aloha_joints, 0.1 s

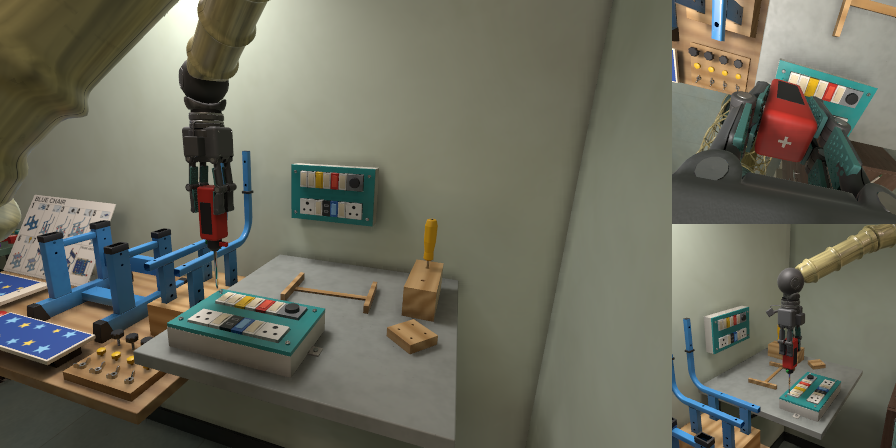R joints 145 23 51 114 -45 -67 54, 593 -14 250, -1 -2 -100, 17 -99 2, 42. Torso joints 583. Base. Camera 104 -576 394, 84 48 -25, 50 -87 3
[2.524, 0.397, 0.895, 1.994, -0.794, -1.171, 0.944, 0.37, 0.583, 0.000, 0.000, 0.000]

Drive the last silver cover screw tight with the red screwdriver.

[2.514, 0.387, 0.886, 1.978, -0.803, -1.159, 0.936, 0.30, 0.583, 0.000, 0.000, 0.000]
